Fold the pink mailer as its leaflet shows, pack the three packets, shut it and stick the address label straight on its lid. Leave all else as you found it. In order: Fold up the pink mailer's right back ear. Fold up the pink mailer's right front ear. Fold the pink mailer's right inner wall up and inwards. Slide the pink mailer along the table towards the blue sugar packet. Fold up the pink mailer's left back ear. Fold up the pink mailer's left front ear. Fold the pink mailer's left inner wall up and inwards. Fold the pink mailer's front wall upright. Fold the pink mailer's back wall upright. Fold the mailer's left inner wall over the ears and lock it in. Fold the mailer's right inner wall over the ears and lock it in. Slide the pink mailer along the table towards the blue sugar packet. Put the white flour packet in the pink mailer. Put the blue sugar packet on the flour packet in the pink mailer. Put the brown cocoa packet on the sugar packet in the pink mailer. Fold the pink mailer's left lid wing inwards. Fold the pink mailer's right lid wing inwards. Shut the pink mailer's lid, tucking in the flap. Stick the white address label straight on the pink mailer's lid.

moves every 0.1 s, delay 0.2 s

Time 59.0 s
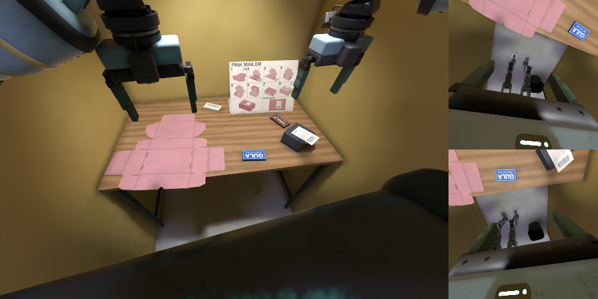C551 R559557347500600501598500521110e606495286 L466552319500600500597500523110e403529286

R524502499502508499500
R526504498502510500500e519512489
R529506497503511500500e523515487
R532508496503512500500e523516485
R532509495503513500500e523517484
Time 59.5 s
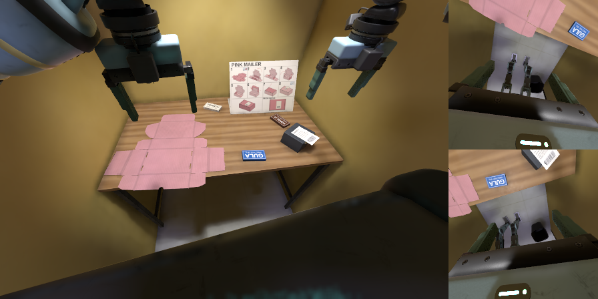C551 R570558346500600504600499508110e613498281 L466552319500600500597500523110e403529286

R531515493502513501500e524523485
R529516493503514502500e524526484
R527521493502514502500e523530485
R522524493502514503500
R517527493502513503500
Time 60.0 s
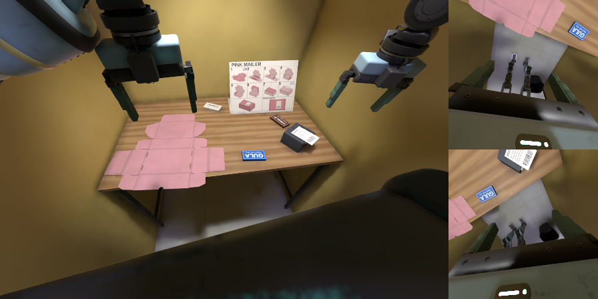C551 R588567343500600509598502480110e626510272 L466552319500600500597500523110e403529286

R510529493502513504500 L500500500
R502532495502512506500
R494534498502510508500
R486536500501508509500e505552503
R479538502500505508500e499552507
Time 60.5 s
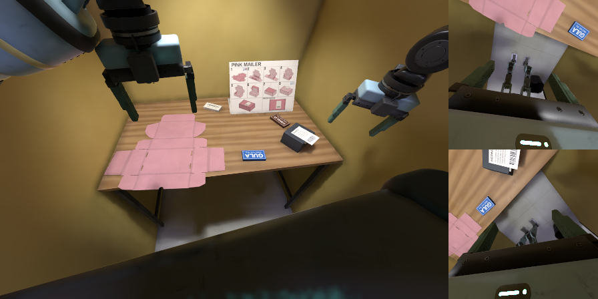C551 R594583339493599514590512458110e636531266 L466552319500600500597500523110e403529286

R475542504499502507500e495550510
R470544506498499506500e489548516
R464544507498497504500e484547519
R457543507499494502500e478544523
R451540506500492501500e474540525
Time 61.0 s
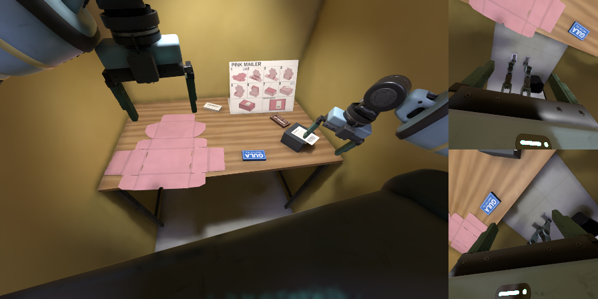C551 R580605341481597512585523453110e635559270 L466552319500600500597500523110e403529286

R445534504501490500500e470536527
R441529503502488500500e467531528
R438522503503487499500e464525529
R437518501504487498500e461521529
R437513499505486498500e460516528
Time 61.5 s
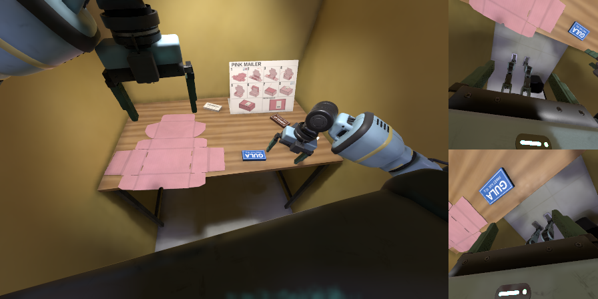C551 R551625344478597509592524470110e620581285 L466552319500600500597500523110e403529286

R438508497507486497500e460511527
R441504496508486496500e460506525
R445501495508487496500e460503523
R453499495508491495500e463502519
R463499495507496494500e465502515
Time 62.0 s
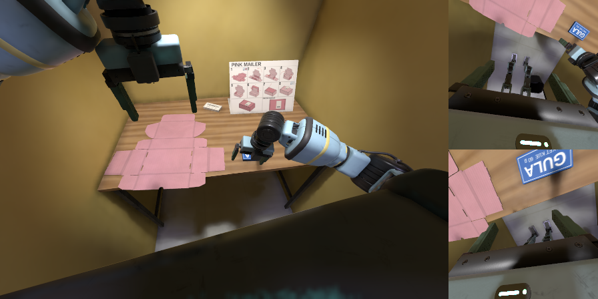C551 R517630344481597515598519498110e598589301 L466552319500600500597500523110e403529286

R473497497507502494500
R483496498506508493500
R492496499505512493500
R497495500505513495500e481505502
R500496500504512496500e485507500
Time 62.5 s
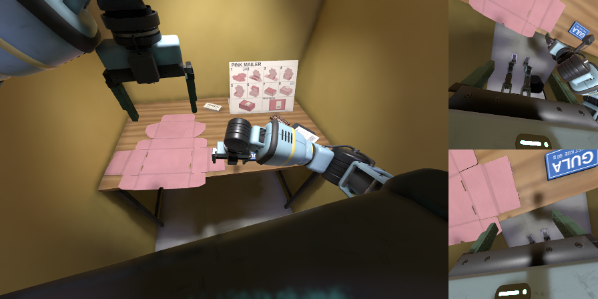C551 R501629342494596527600507498110e579590309 L466552319500600500597500523110e403529286

R502496500503511496500e488505500
R502497500502509497500
R501498499502507499500
R501499499501504499500
R501499500
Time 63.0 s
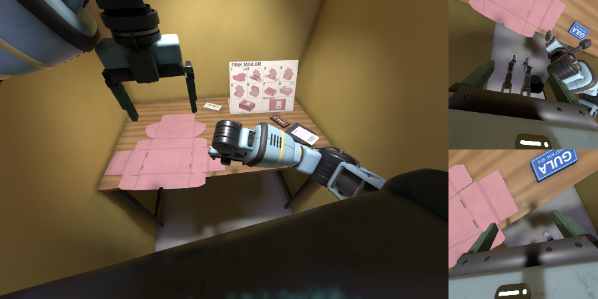C551 R501626342507594533598500478110e572592309 L466552319500600500597500523110e403529286

R500499501500501500500
R500500500
hold
hold
B502498502
B509493509
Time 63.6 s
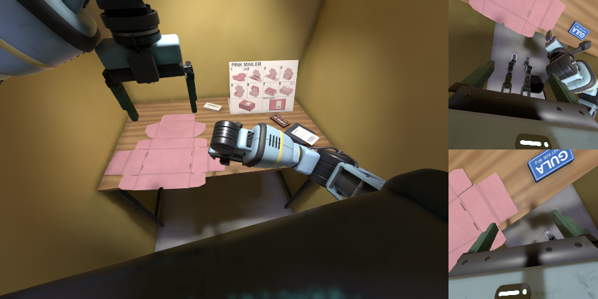C551 R501626342509594534597500475110e571592309 L466552319500600500597500523110e403529286

B519487518
B529480526
B538475533
B543471538
B546469542
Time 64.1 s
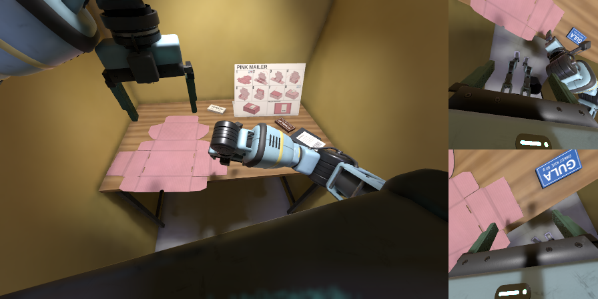C551 R501626342509594534597500475110e571592310 L466552319500600501597500523110e403529287

B547469542
B545470540
B540473537
B534477532
B526483524
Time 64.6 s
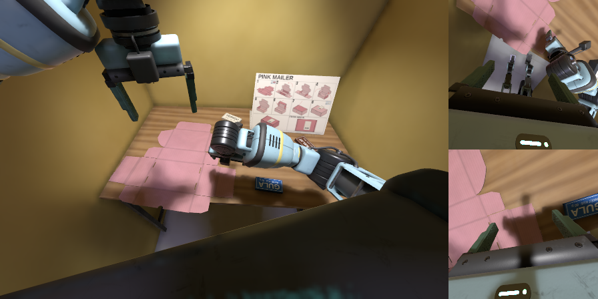C551 R501626341509594533597500475110e570592309 L466552319500600500597500523110e403529286

B516489515
hold
hold
hold
hold
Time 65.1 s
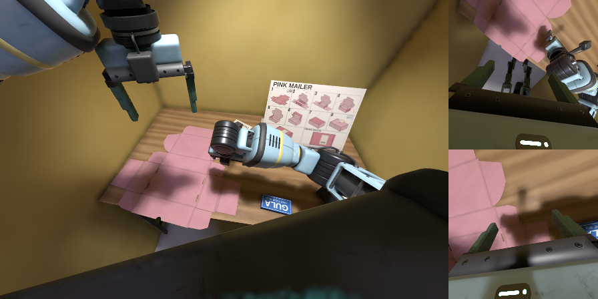C551 R501626341509594533597500475110e570592308 L466552319500600500597500523110e403529285

hold
hold
hold
hold
hold
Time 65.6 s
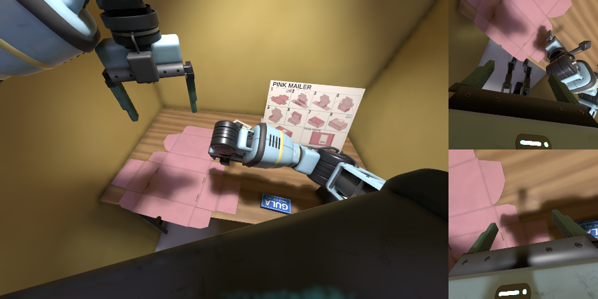C551 R501626341509594533597500475110e571592309 L466552319500600500597500523110e403529286

hold
hold
hold
L499502501500502499500
L499505503501504499500
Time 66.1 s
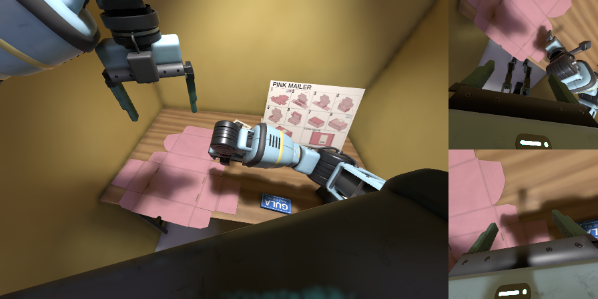C551 R501626341509594533597500475110e571592309 L466552319500600500597500523110e403529286

L498507505501506499500
L498509505501509498500
L497512507501511497500e496515501
L496514508502512497500e495519501
L496516509503513497500e494519500
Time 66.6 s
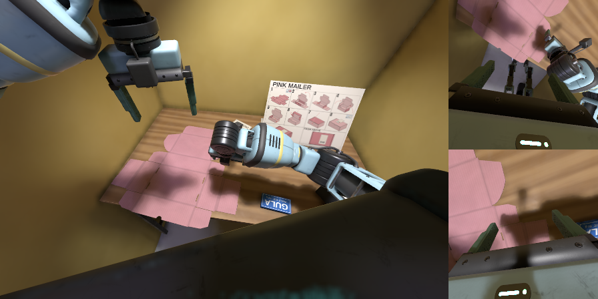C551 R501626342509594534597500475110e571592309 L465555321502600501599498514110e402531286

L495518510503515497500e494520499
L494519510504517497500e493522498
L493521511504518497500e492524497
L492524511505519498500e492526497
L492525511506520498500e492527495
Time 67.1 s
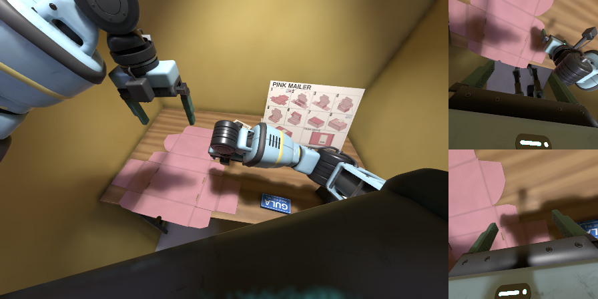C551 R501626342509594534597500475110e571592309 L463564326509599505599492486110e398543286

L491527511506521498500e492529493
L489527511507522499500e492529492
L488530510508522500500e492530490
L487529509508522501500e492530489
L486529508509522502500e492529487
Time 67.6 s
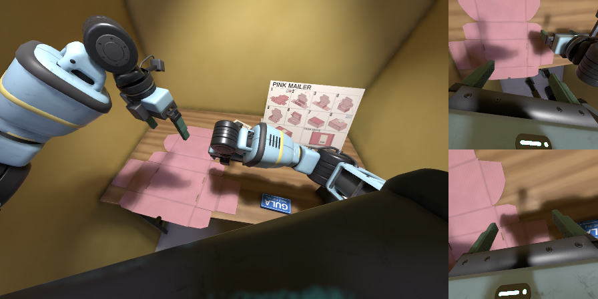C551 R501626342509594534597500475110e571592309 L458578332516598511586492449110e394558283

L485531507509522502500e492529486
L485530506509522503500e493527485
L484531504508521505500e494527484
L483529502508521506500e495526483
L483528501508520506500e495524482
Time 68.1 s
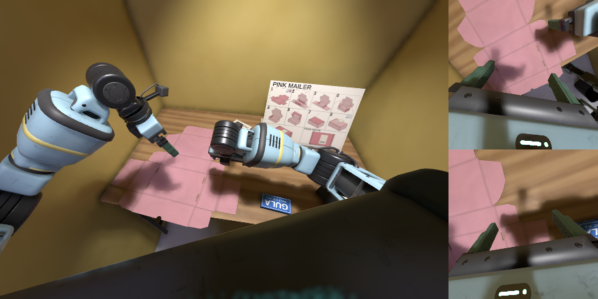C551 R501626341509594534597500475110e571592309 L451593336519596519561503421110e390574275

L483528500508519507500e495522482
L483527499507518507500e495520483
L483525499506517508500e496519483
L484522498506516508500e497517484
L486520497505515507500e497514484
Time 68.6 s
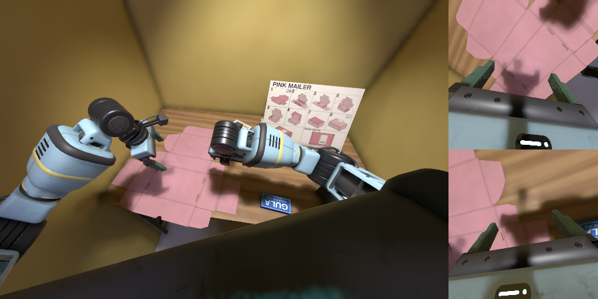C551 R501626341509594533597500475110e571592309 L441610337517595527522523405110e387586266

L486519496504514507500e497513485
L487516496504512507500e498511487
L489515496503510506500e498510488
L491511497502509505500e499507490
L492509497502507505500e499505492
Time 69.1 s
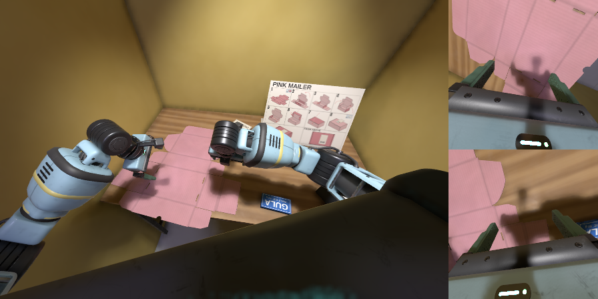C551 R501626341509594533597500475110e571592309 L433621335512594532492533406110e385594257

L494507498501505504500e499504494
L497506498500504502500e500503496
L498502500e500502498
hold
hold
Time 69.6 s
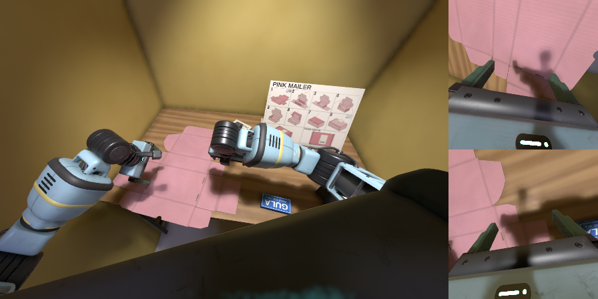C551 R501626342509594533597500475110e571592309 L429626334509594533478535409110e384597253

hold
hold
R499506500498500501478 L500519501493500502490
R498513500496500501460 L499538502486500504480
R498516501494500501460 L499546503482500505500
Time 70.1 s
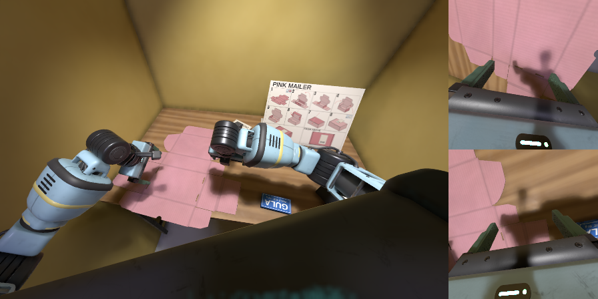C551 R501626342509594534597500475110e571592309 L429626334509594533477535409110e384597253

R497514501494499501460 L499542504483500504495
R497514500495499501465 L499538502486499503500
R498515500495500502460 L499532501490499503500
R498515500495500502472 L499525501495500502500
R497514500495499501464 L500517501
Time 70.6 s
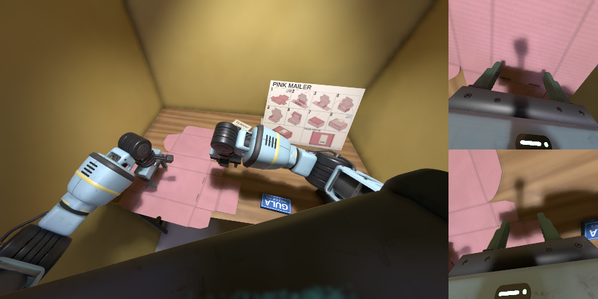C551 R500633342507597525597500475057e570594308 L429646335502600508476508403085e395598262

R497514500495499501500 L500509500500500500500
R498515501495500501500
R498509502
R499502501
hold
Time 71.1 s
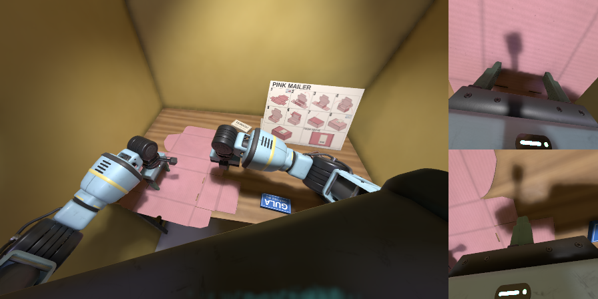C551 R499642342504599515597500476000e568597307 L428654337500600501476501403085e398599265

hold
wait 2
R499500502
R499500503
hold
hold
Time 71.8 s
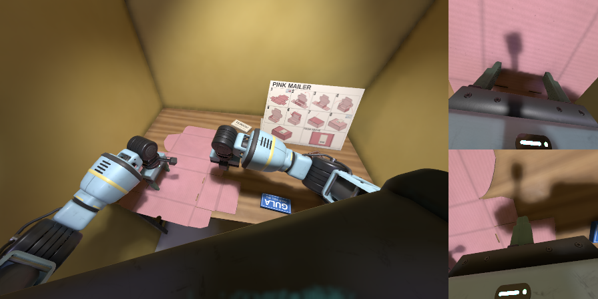C551 R498642342504599515597500476000e568597306 L428654336500600501476501403085e398599265

hold
R499519501496500501500
R499536501493500502500 L500509500
R499534501e498507495
R499520502
R499508502
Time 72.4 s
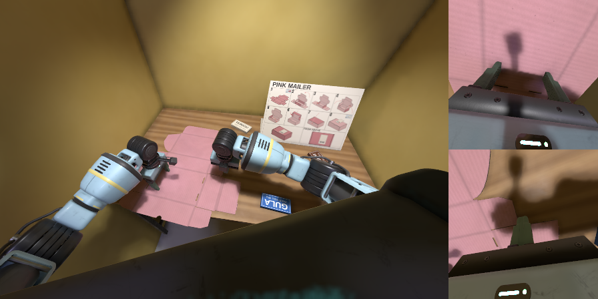C551 R498650342502600509597500476000e567599305 L428654336500600501476501403085e398599265

R500504501
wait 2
R500503501
R499502501
R496501502
R493501503
R494498503
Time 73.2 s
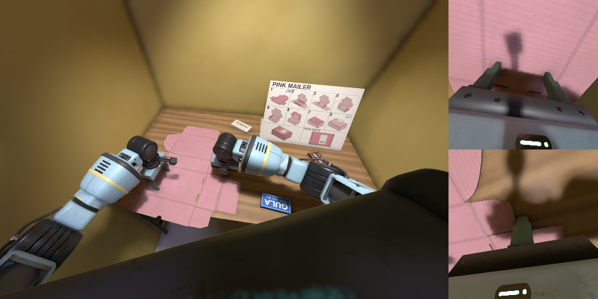C551 R498654343502600509597500476000e566600305 L428654337500600501476501403085e398599265

R496494502
R494485502
R490478503
R485475504502500500500
R480477505504500500500
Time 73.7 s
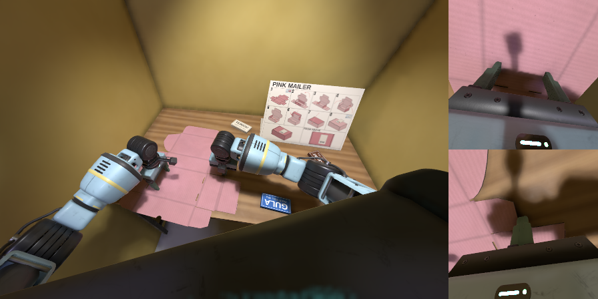C551 R496652343503600508597499476000e565599306 L428654336500600501476501403085e398599265

R476483505505500500500
R472491506504500500500
R469500507502499501500
R471506508500500501500
R473507507498500501500
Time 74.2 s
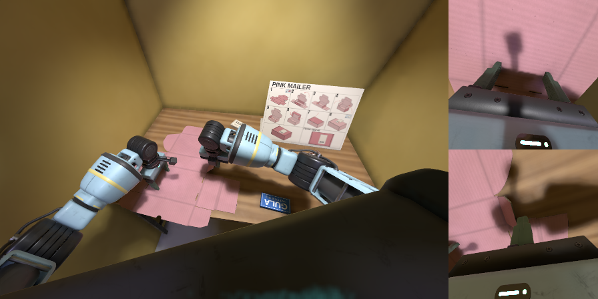C551 R487640345504599514597499475000e555595309 L428654337499600501476501403084e398599265

R475509506497500501500
R477513506496500502500
R479518506496500502500 L500509499
R483522505
R486518504
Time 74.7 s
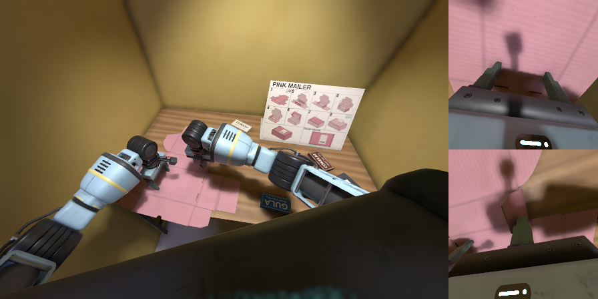C551 R473645349503599510597500475000e540592308 L428654337500600501476501403084e398599265

R492493503505500499500e496494502
R499466501510500498500e509491509
R503460494510500498500e515494509
R505470484507500498500
R507485471
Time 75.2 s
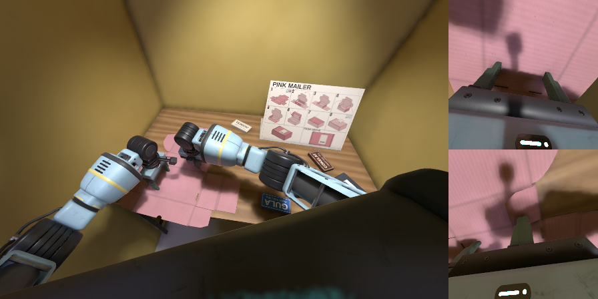C551 R467644350504599516597500476000e535590308 L428654337500600501476501403084e398599265

R510498460
R513506455498500500500
R516507454497500500500
R518508455496500500500e521512494
R519508455496500500500e523501503
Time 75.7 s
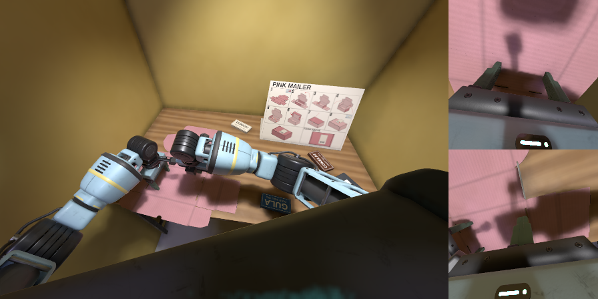C551 R472636333505597522597501476000e544596307 L428654337500600501476501403084e398599265

R519508456497500500500e522493508
R519508455497500500500e519490510
R519507455496500500500e516487510
R519507458496501500500e513491506
R512505475e507497502
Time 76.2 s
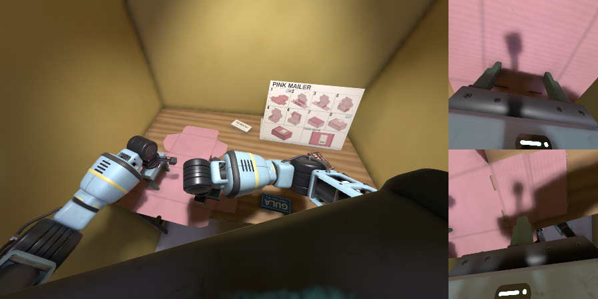C551 R482640308504598518597501476000e556596308 L428654337500600501476501403084e398599265

R504503491498500500500
hold
hold
hold
hold
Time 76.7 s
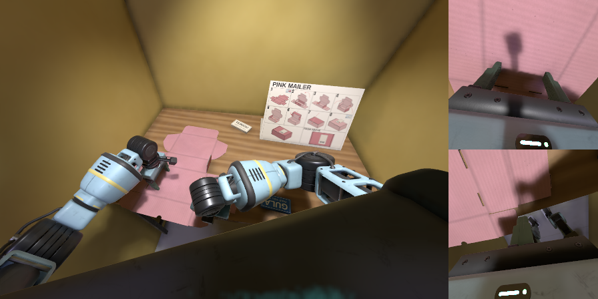C551 R487642296503599514597500476000e559594309 L428654337500600501476501403084e398599265

R499501501
R499502501
hold
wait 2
R499520502493500501500
R498537503487499503500
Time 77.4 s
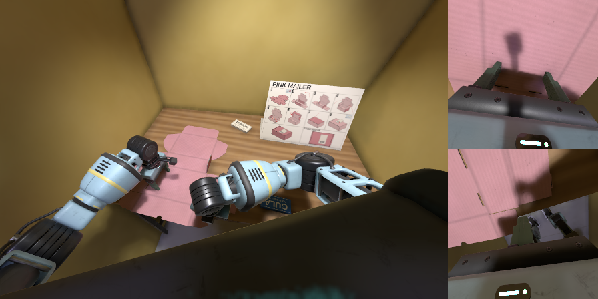C551 R487642296503599514597500476000e559594309 L428654337500600501476501403084e398599265

R499533503489499503500
R498518502
R495508502499500500500
R493503502
R494499502
